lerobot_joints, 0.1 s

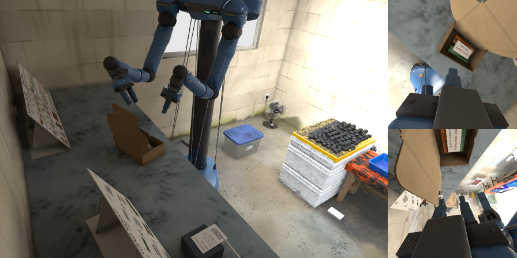R joints 3 28 94 47 -106 113, 603 -84 1152, 15 70 -70, -99 13 -8, 34. L joints -16 15 116 10 -113 31, 512 56 1101, 24 -24 -94, 14 -95 28, 0. Torso joints 813. Base. Camera 1529 714 1739, -77 -36 -52, -46 88 8
{"right_j1.pos": 2.9, "right_j2.pos": 27.5, "right_j3.pos": 94.4, "right_j4.pos": 47.1, "right_j5.pos": -105.7, "right_j6.pos": 113.2, "right_grip.pos": 37, "left_j1.pos": -15.6, "left_j2.pos": 14.6, "left_j3.pos": 115.7, "left_j4.pos": 10.5, "left_j5.pos": -112.7, "left_j6.pos": 31.4, "left_grip.pos": 0, "t1.pos": 812.6, "forward.pos": 0.0, "left.pos": 0.0, "turn_left.pos": 0.0}

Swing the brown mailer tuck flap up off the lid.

{"right_j1.pos": 6.0, "right_j2.pos": 30.6, "right_j3.pos": 90.2, "right_j4.pos": 50.7, "right_j5.pos": -105.5, "right_j6.pos": 111.9, "right_grip.pos": 37, "left_j1.pos": -16.0, "left_j2.pos": 21.3, "left_j3.pos": 110.7, "left_j4.pos": 14.5, "left_j5.pos": -112.3, "left_j6.pos": 25.5, "left_grip.pos": 0, "t1.pos": 812.6, "forward.pos": 0.0, "left.pos": 0.0, "turn_left.pos": 0.0}
